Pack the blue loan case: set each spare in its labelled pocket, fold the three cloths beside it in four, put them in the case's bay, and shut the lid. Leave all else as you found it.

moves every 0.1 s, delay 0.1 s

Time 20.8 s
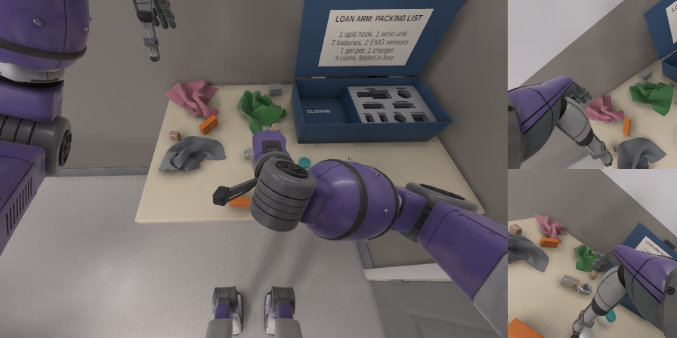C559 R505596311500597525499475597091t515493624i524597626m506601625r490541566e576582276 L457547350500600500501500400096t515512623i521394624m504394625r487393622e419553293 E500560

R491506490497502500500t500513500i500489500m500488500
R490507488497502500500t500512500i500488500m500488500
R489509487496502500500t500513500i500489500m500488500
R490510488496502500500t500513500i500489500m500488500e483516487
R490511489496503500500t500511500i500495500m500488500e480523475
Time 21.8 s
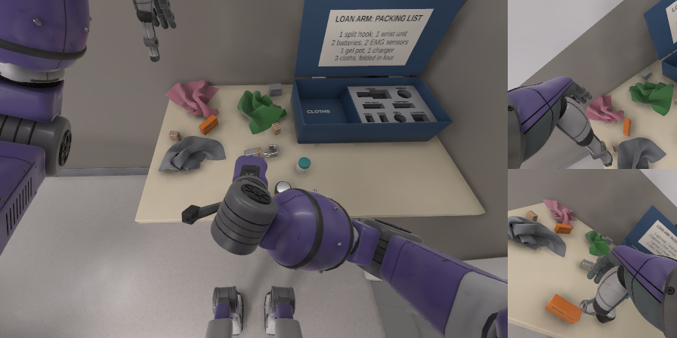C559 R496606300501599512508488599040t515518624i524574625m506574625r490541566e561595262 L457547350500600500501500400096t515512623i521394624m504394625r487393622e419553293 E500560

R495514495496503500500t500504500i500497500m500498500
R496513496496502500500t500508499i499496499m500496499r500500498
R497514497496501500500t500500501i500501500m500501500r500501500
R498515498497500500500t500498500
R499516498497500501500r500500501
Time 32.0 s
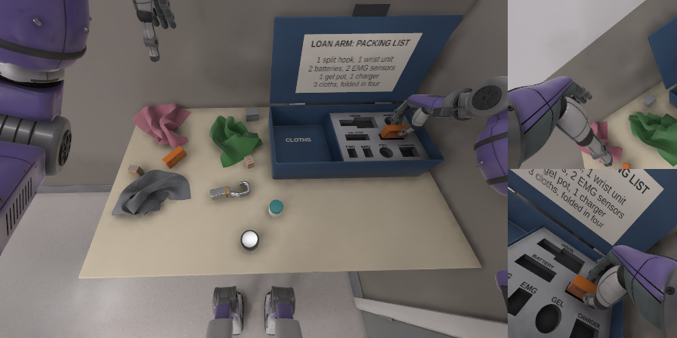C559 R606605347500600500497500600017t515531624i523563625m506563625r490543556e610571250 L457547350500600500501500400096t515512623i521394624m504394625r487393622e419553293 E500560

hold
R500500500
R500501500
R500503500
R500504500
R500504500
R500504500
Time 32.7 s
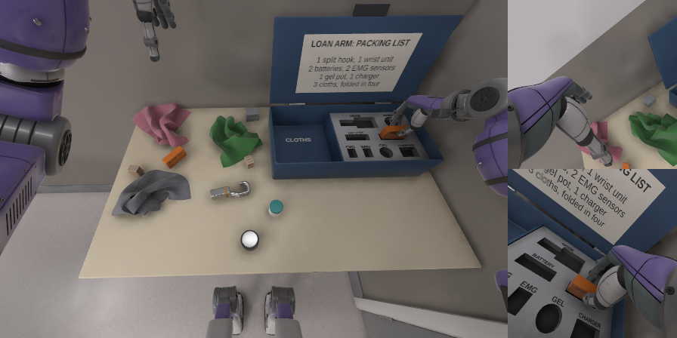C559 R607606347500600500497500600017t515531624i523563625m506563625r490543556e610571250 L457547350500600500501500400096t515512623i521394624m504394625r487393622e419553293 E500560

R500504499
R500504499
R500504500
R500505500
R500504500
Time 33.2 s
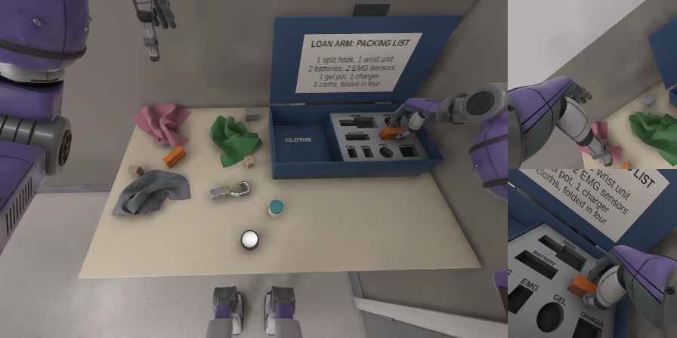C559 R606609347500600500497500600017t515531624i523563625m506563625r490543556e609572249 L457547350500600500501500400096t515512623i521394624m504394625r487393622e419553293 E500560

R500504500
R500504500
R500504500
R500503500
hold
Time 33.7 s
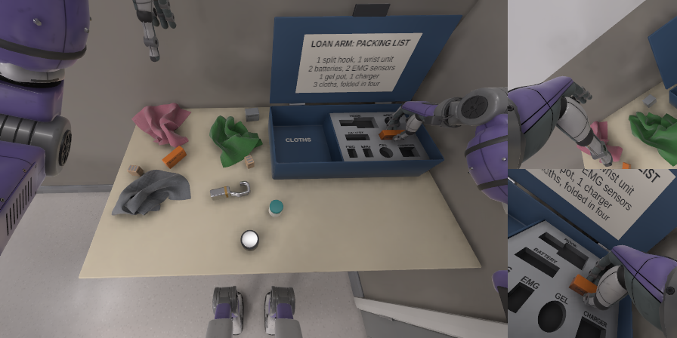C559 R607611347500600501497499600017t515531624i523563625m506563625r490543556e609573249 L457547350500600500501500400096t515512623i521394624m504394625r487393622e419553293 E500560

R500500500
hold
R500500500
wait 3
Rt500509498i500496499m499496499
Rt500501500i500499500m500499500
Rt500499500i500501500m500501500
Rt500499500i500502500m500502500
Rt500498500i500502500m500502500
Rt500498500i500503500m500503500
Rt500495500i500505500m500505500r500499503
Ri500505500r500498506
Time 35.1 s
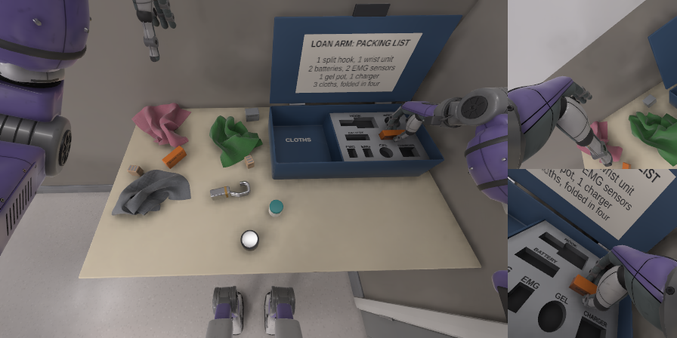C559 R606611347500600500497500600024t515527625i523566626m506566625r490543556e609573249 L457547350500600500501500400096t515512623i521394624m504394625r487393622e419553293 E500560

Rm500503500r500497507
Rr500498506
Rr500499504
hold
Rr500500502
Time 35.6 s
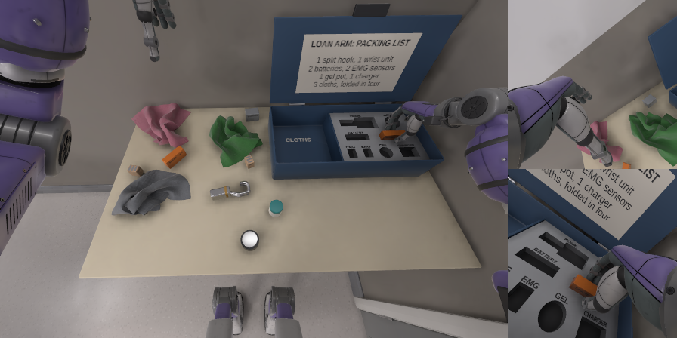C559 R606611347500600500497500600032t515523625i524570626m506570625r490540566e609573249 L457547350500600500501500400096t515512623i521394624m504394625r487393622e419553293 E500560

hold
R500499500
R500495500
R500491500
R500487500
R500485500
R500483500
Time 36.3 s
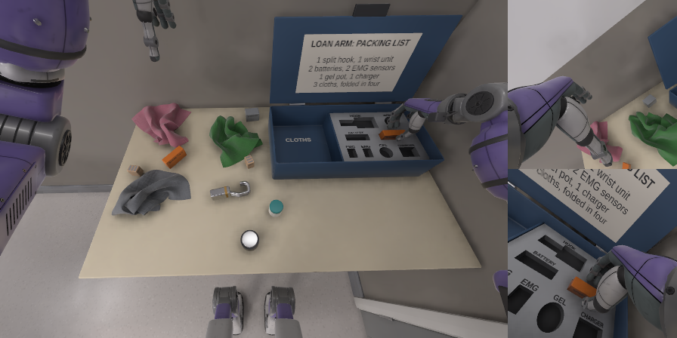C559 R607606347500600500497500600032t515523625i524570626m506570625r490540566e610571250 L457547350500600500501500400096t515512623i521394624m504394625r487393622e419553293 E500560

R500483500
R500484500
R500486500
R500489500
R500492500
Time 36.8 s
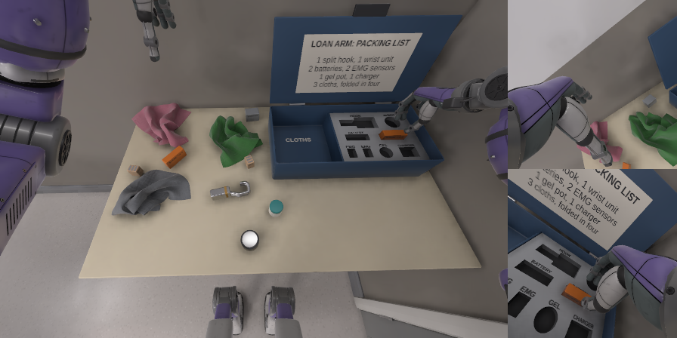C559 R606598347500600500497500600032t515523625i524570626m506570625r490540566e611568251 L457547350500600500501500400096t515512623i521394624m504394625r487393622e419553293 E500560

hold
hold
hold
R493500497500497500500t500496500i500504500m500505500
R485500493500494500500t500490500i500510500m500510500
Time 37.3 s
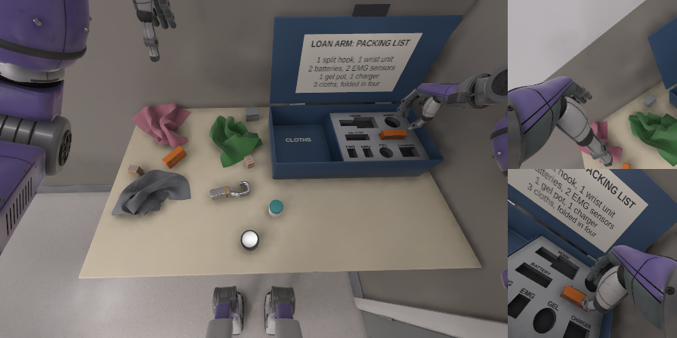C559 R606597347500600500496500600032t515523625i524571626m506570625r490540566e612568251 L457547350500600500501500400096t515512623i521394624m504394625r487393622e419553293 E500560

R477500489500491500500t500485500i500514500m500514500
R471500486499488500500m500511500
R466500484499486500500
R465500483500486500500t500498500
R464499481500485501500
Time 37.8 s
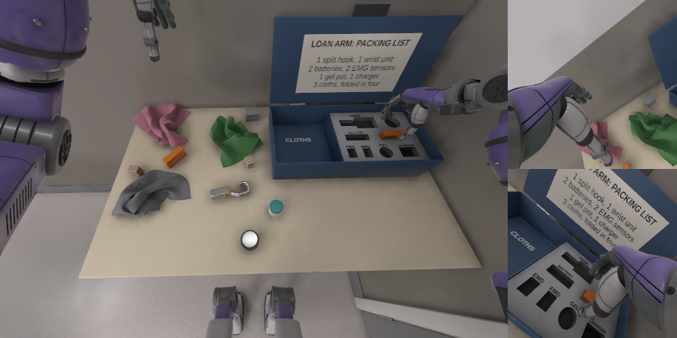C559 R592597340501600500476500597061t515508625i524585626m506585625r490540566e612569246 L457547350500600500501500400096t515512623i521394624m504394625r487393622e419553293 E500560

R464499480500485501500
R464500481499485501500
R465500481499485500500
R465501480500485500500
R466500480500485501500
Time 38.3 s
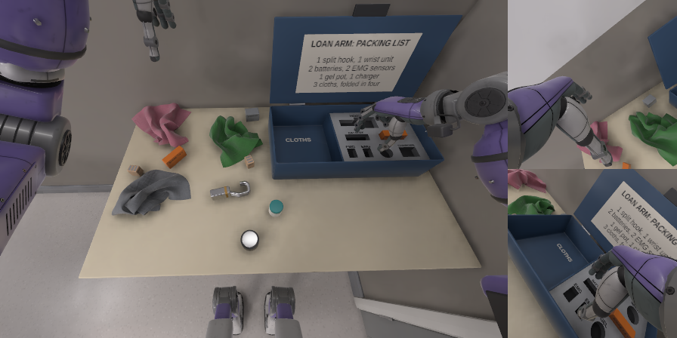C559 R573596329501600500451500587062t515508625i524585626m506585625r490540566e612570243 L457547350500600500501500400096t515512623i521394624m504394625r487393622e419553293 E500560

R465500480499485501500
R466500480499485500500
R466500480500485500500
R467500479500485501500e494507503
R468501479500485501500e493508504
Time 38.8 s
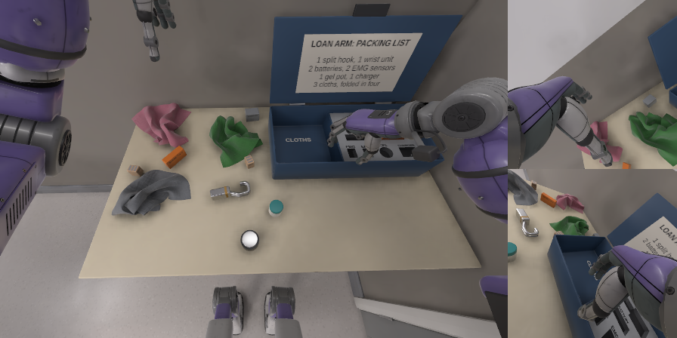C559 R555596318500600500429500570062t515508625i524585626m506585625r490540566e611572244 L457547350500600500501500400096t515512623i521394624m504394625r487393622e419553293 E500560

R467502479500484500500e492508505
R468504478500484500500
R468506478499484501500
R468507478499484501500
R468507477500484500500
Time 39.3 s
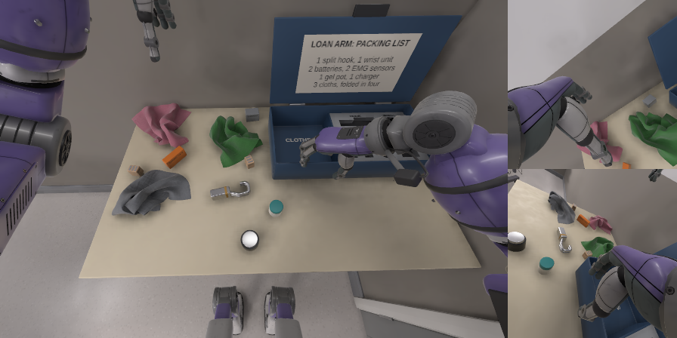C559 R537599306500600500411500546062t515508625i524585626m506585625r490540566e606577247 L457547350500600500501500400096t515512623i521394624m504394625r487393622e419553293 E500560

R470508477500485500500
R470509477500484500500
R470510477500484500500
R470510476500484501500
R471509476500485501500
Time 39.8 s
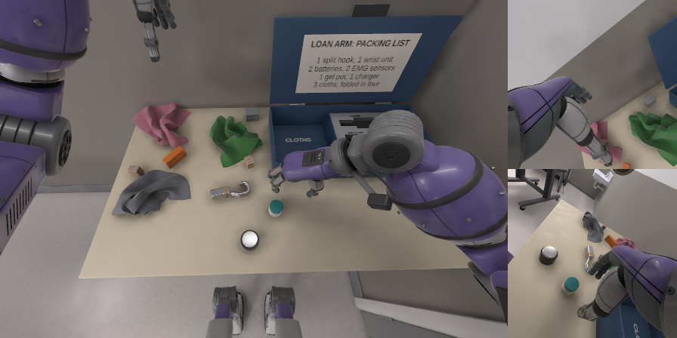C559 R521604294500600500402500518062t515508625i524585626m506585625r490540566e598582251 L457547350500600500501500400096t515512623i521394624m504394625r487393622e419553293 E500560

R472510475499486500500
R470511472499488500500
R470512471500491500500
R472514471500493500500
R476516474500493501500
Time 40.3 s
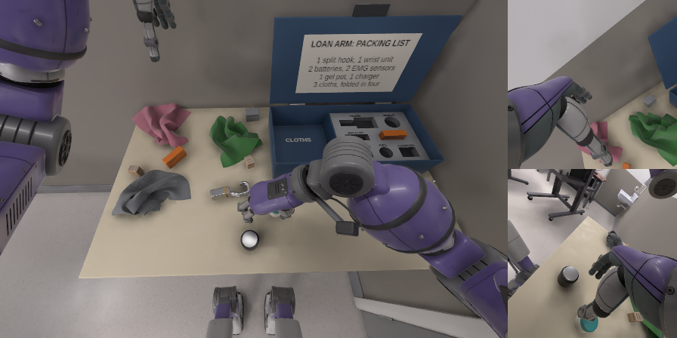C559 R505609279500600500400500496062t515508625i524585626m506585625r490540566e588590251 L457547350500600500501500400096t515512623i521394624m504394625r487393622e419553293 E500560

R484520482500495501500
R491524489500497500500e494508486
R495524494
R498520498
R500512500
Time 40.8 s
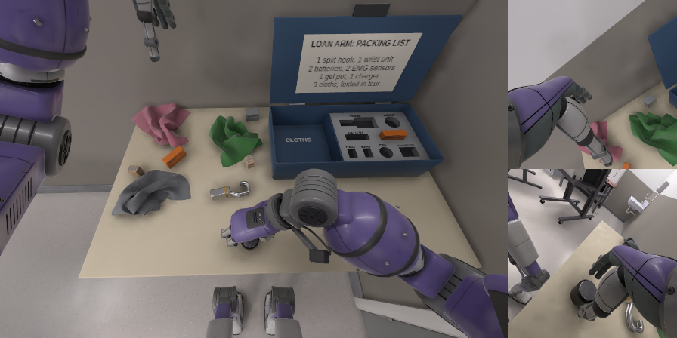C559 R499621272500600500401500490062t515508625i524585626m506585625r490540566e585593245 L457547350500600500501500400096t515512623i521394624m504394625r487393622e419553293 E500560

hold
hold
hold
Rt500505500i500496500m500495500
hold
Ri500496500m500495500
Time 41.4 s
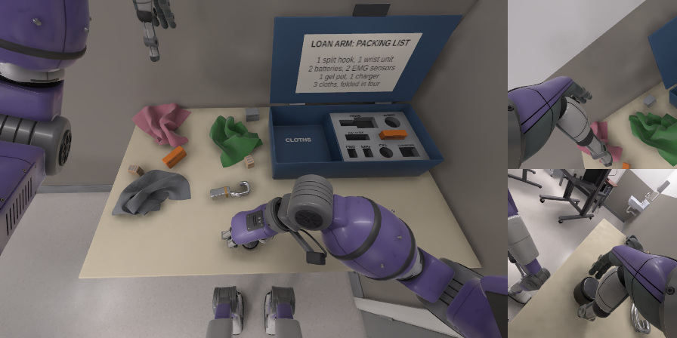C559 R499623272500600500401500490058t515510625i524583626m506583625r490540566e586593245 L457547350500600500501500400096t515512623i521394624m504394625r487393622e419553293 E500560

Rt500504500i500496500m500495500
Ri500495500m500495500
Rt500504500i500495500m500495500
Rt500504500i500494500m500495500
Rt500504500i500494500m500495500
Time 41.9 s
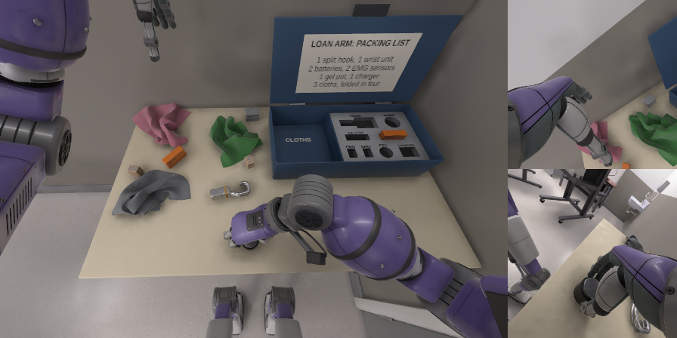C559 R499623272500600500401500490045t515516625i524576626m506576625r490540566e586593245 L457547350500600500501500400096t515512623i521394624m504394625r487393622e419553293 E500560

Rt500505500i500494500m500498500
Rt500504499i500498499m500498499
Rt501512498i499495499m500495498r500501498
Rt502519496i499492498m500491497r500500497
Rt502521496i499490498m500490497
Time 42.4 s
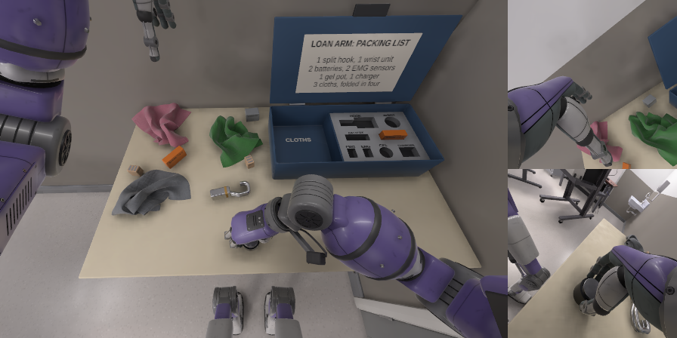C559 R499623272500600500401500490040t515518624i524573626m506573625r490540565e586593245 L457547350500600500501500400096t515512623i521394624m504394625r487393622e419553293 E500560

Rt501521495i499488497m500489497r500500497
Rr500500497
Ri499489498
Rr500500497
R500495500
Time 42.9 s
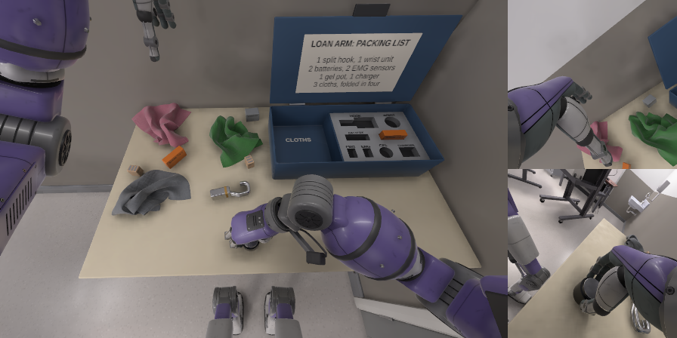C559 R499623272500600500401500490039t515519624i524572625m506573625r490540560e586593245 L457547350500600500501500400096t515512623i521394624m504394625r487393622e419553293 E500560

R500487500
R502479502500501500500r500501497
R504474504
R509473510500504500500
R515477519500507500500r500501499
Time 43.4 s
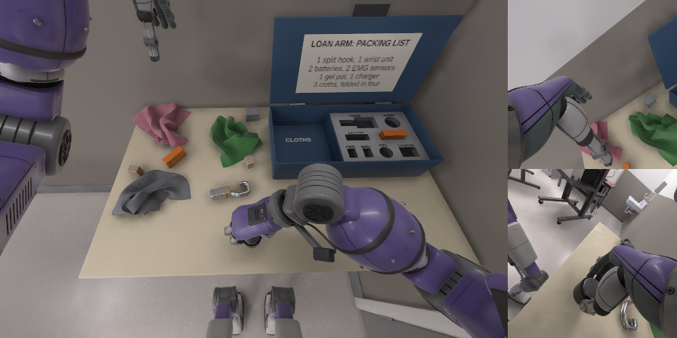C559 R501612274500600500400500492039t515519624i524572625m506573625r490541557e586592249 L457547350500600500501500400096t515512623i521394624m504394625r487393622e419553293 E500560

R522480527500509500500
R526483531500509500500
R528486531500510500500
R528488528500513500500
R528489525500515500500
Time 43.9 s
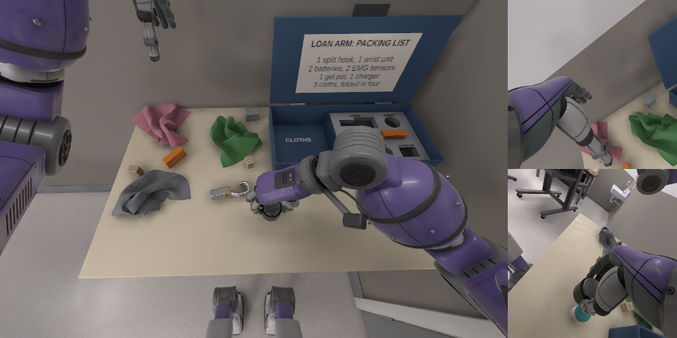C559 R514603289500600500401500511039t515519624i524572625m506573625r490542556e595585252 L457547350500600500501500400096t515512623i521394624m504394625r487393622e419553293 E500560

R529489523500516500500e515490493
R529490522500516500500
R529490521500515500500
R531491521500516499500
R532491520500516499500
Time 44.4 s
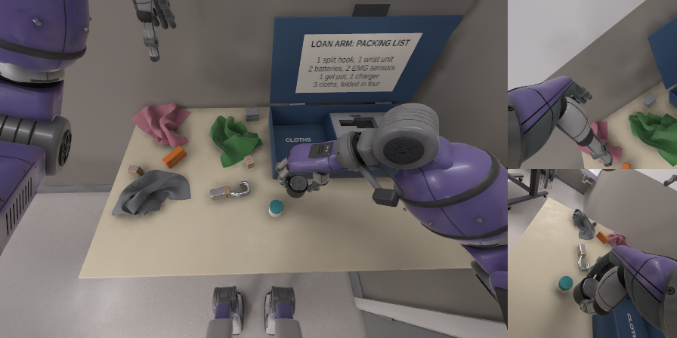C559 R530598301500600500408500540039t515519624i524572625m506573625r490542556e603579249 L457547350500600500501500400096t515512623i521394624m504394625r487393622e419553293 E500560

R530492519500516500500
R530493520500516500500
R530495519500516499500
R530496519500516499500
R529497519501516500500e504497494
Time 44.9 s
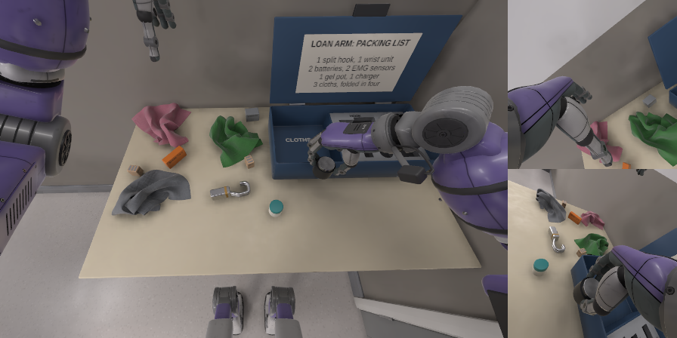C559 R546595311500600499424500565039t515519624i524572625m506573625r490542556e609574245 L457547350500600500501500400096t515512623i521394624m504394625r487393622e419553293 E500560

R528498520500516500500
R527499520500516499500
R527500520500516499500
R527500520501516500500
R526500520501516500500
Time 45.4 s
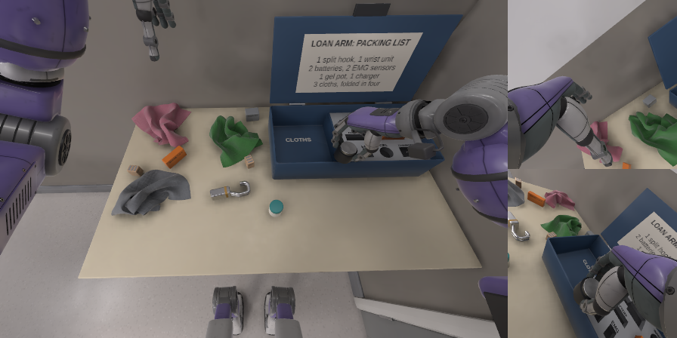C559 R561594322500600500446500584039t515519624i524572625m506573625r490542556e610573243 L457546350500600500501500400096t515512623i521394624m504394625r487393622e419553293 E500560

R524500520500516499500
R525500520500516499500
R525500520500516500500
R525500520500516500500
R524500520500517499500
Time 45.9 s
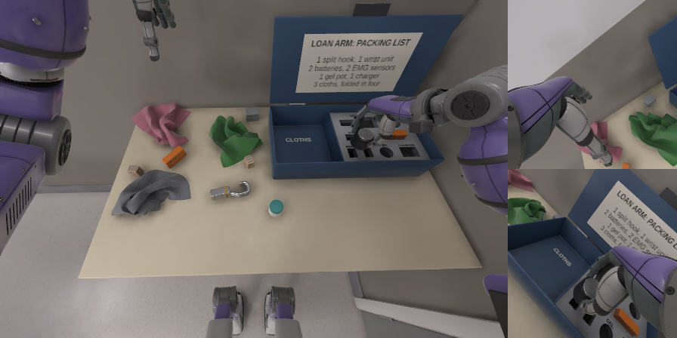C559 R574594333499600499473501596039t515519624i524572625m506573625r490542556e609573247 L457546350500600500501500400096t515512623i521394624m504394625r487393622e419553293 E500560

R523500520500517499500
R523500520501516500500
R524500519501516500500
R525500519500516499500
R525500519500516499500
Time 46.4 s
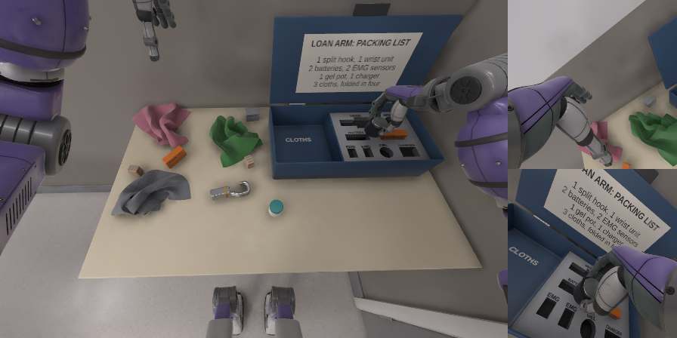C559 R587595343500600499503501600039t515519624i524572625m506573625r490542556e607573253 L457546350500600500501500400096t515512623i521394624m504394625r487393622e419553293 E500560

R524500519500516500500
R524501519501516500500
R525501519501516499500
R525501518500516499500
R525501518500516500500
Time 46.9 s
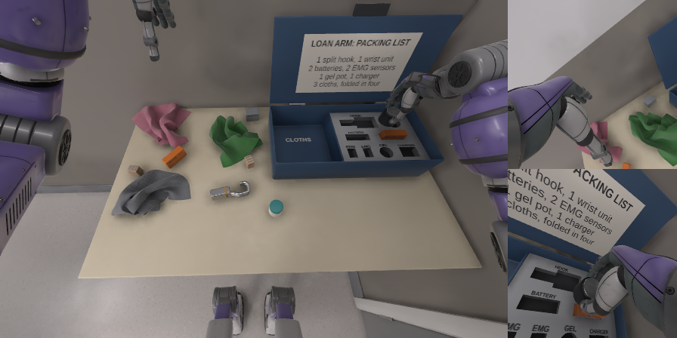C559 R600595354500600499532501595039t515519624i524572625m506573625r490542556e604572261 L457546350500600500501500400096t515512623i521394624m504394625r487393622e419553293 E500560

R527502519500516500500
R526507517500515499500
R523516514501514499500
R517521510501510499500
R507521505
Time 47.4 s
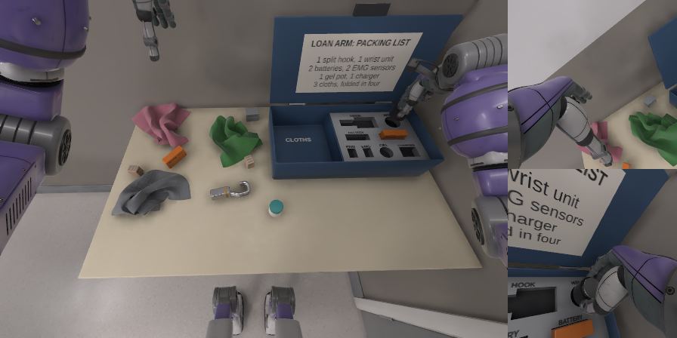C559 R612601362500600499556501583039t515519624i524572625m506573625r490542556e599571268 L457547350500600500501500400096t515512623i521394624m504394625r487393622e419553293 E500560

R501514501
R500507499500500500500t502521496i498488497r500501500
hold
hold
hold
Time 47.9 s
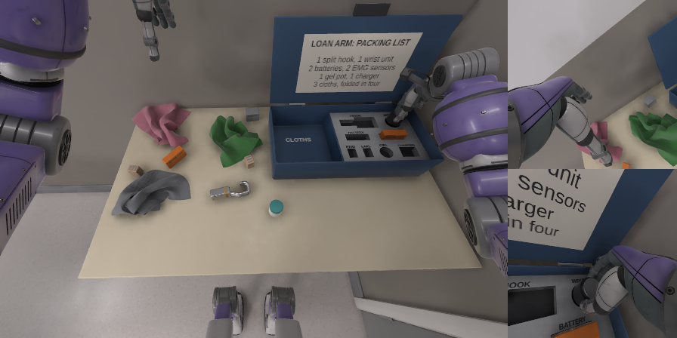C559 R613605362500600500556501583039t516518624i524572625m506572625r490543556e598572268 L457546350500600500501500400096t515512623i521394624m504394625r487393622e419553293 E500560

R500501500
R500503500
R500504500
R500504500
R500504500
R500504500
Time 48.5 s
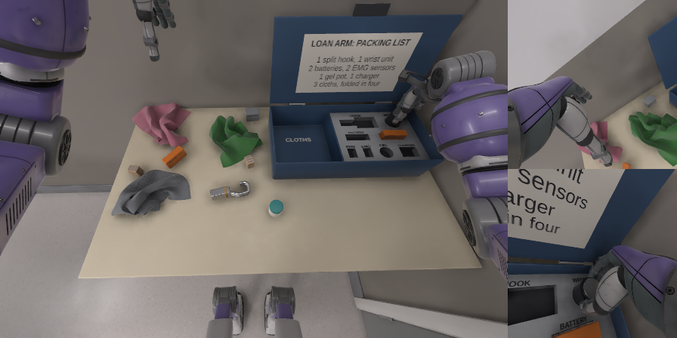C559 R613607362500600499556501583039t516518624i524572625m506572625r490543556e598573268 L457546350500600500501500400096t515512623i521394624m504394625r487393622e419553293 E500560

R500504500
R499503500
R499503500
R500504501
R500504501
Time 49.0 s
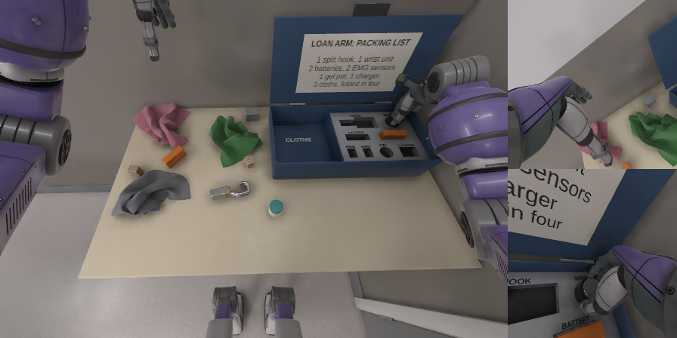C559 R613609362500600500556500583039t516518624i524572625m506572625r490543556e597574268 L457546350500600500501500400096t515512623i521394624m504394625r487393622e419553293 E500560

R500504500
R500504500
R500504500
R500503500
R500500500
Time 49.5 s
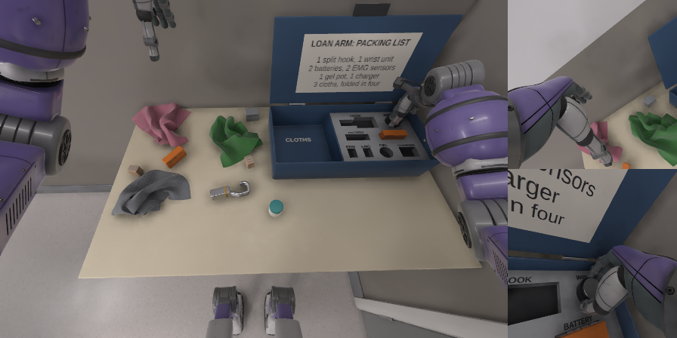C559 R613611363500600500556500583039t516518624i524572625m506572625r490543556e597574268 L457546350500600500501500400096t515512623i521394624m504394625r487393622e419553293 E500560

hold
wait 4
Rt500518496i499491498m500492498
R500500499t500508499i500496499m500497499
Rt500499500i500501500m500501500
Ri500501500m500501500
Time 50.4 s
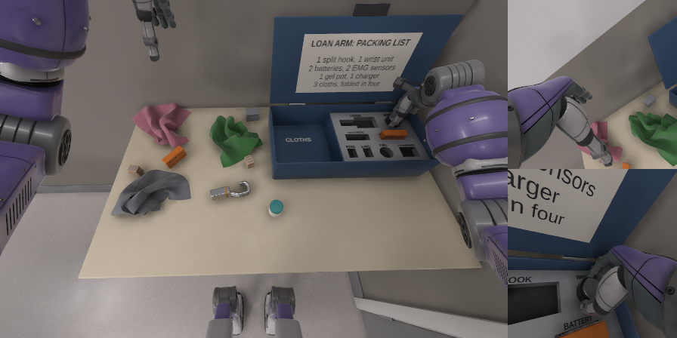C559 R613611362500600500556500583042t515517624i524573625m506574625r490543556e597574268 L457546350500600500501500400096t515512623i521394624m504394625r487393622e419553293 E500560

Rt500498500i500502500m500501500
Rt500498500i500502500m500502500
Rt500496500i500505500m500505500
Rt500497500i500505500m500505500r500498504
Rt500499500i500505500r500499505
Rt500501500i500505500r500499505
Rr500499506
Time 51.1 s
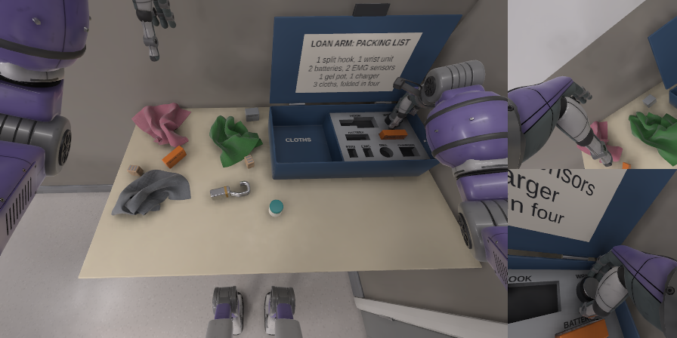C559 R613611362500600500556500583050t515513624i524578625m506579625r490542560e597574267 L457546350500600500501500400096t515512623i521394624m504394625r487393622e419553293 E500560

Ri500504500
Rr500499504
R500498501i500503500
R500494501
R500489500
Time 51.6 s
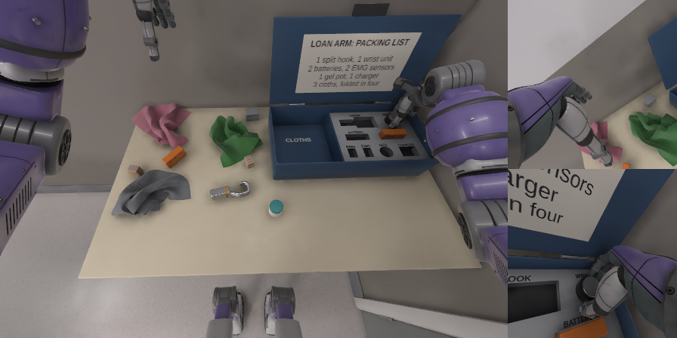C559 R613610362500600500556500583051t515514624i523580625m506579625r490540566e597574268 L457546350500600500501500400096t515512623i521394624m504394625r487393622e419553293 E500560

R500486500
R500484500i500499500
R499483500i500498500
R498484498i500497500
R498484497
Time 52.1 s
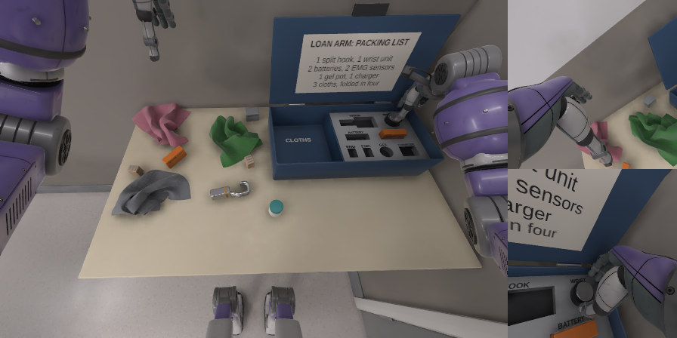C559 R612602362500600500556500583051t515514624i523581625m506579625r490540566e599572269 L457546350500600500501500400096t515512623i521394624m504394625r487393622e419553293 E500560

R498486497
R498490498
R499495499
hold
hold
